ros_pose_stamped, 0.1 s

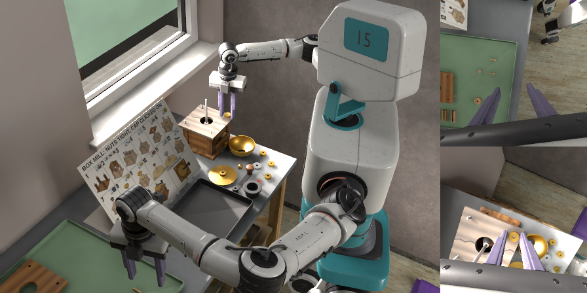R 465 -415 131, 0 0 -100, -100 6 0, 31. L 470 400 227, 0 0 -100, -100 3 0, 64. Base. Camera 137 1009 1215, 18 -74 -65, -97 -24 0
right_pose: {position: {x: 0.4652, y: -0.4153, z: 0.1310}, orientation: {x: -0.686, y: 0.728, z: 0.000, w: 0.002}}
right_gripper: {position: 0.0313}
left_pose: {position: {x: 0.4701, y: 0.3997, z: 0.2273}, orientation: {x: 0.697, y: -0.717, z: -0.001, w: 0.001}}
left_gripper: {position: 0.0639}
base: {forward: 0.0000, left: 0.0000, turn_left: 0.000}

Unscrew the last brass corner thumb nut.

right_pose: {position: {x: 0.4654, y: -0.4149, z: 0.1313}, orientation: {x: -0.482, y: 0.876, z: 0.000, w: 0.002}}
left_pose: {position: {x: 0.4701, y: 0.3996, z: 0.2271}, orientation: {x: 0.697, y: -0.717, z: -0.001, w: 0.001}}
base: {forward: -0.0001, left: -0.0001, turn_left: 0.000}
